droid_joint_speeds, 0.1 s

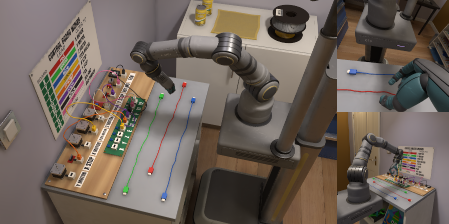R joints -41 34 -44 88 -163 -95 32, 412 24 1013, 5 -44 -90, -84 47 -27, 15, tips 12 20 104, 13 59 106, 5 37 62. Torso joints 572. Base. Camera 163 991 1960, 17 -65 -74, -97 -25 0

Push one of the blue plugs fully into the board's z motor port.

[-0.96, 0.45, -1.17, 0.59, -0.04, -0.03, -0.80, 0.82, 0.000, 0.000, 0.000, 0.000, 0.000, 0.000, 0.000, 0.000, 0.000, 0.002, 0.000, 0.000, 0.00]
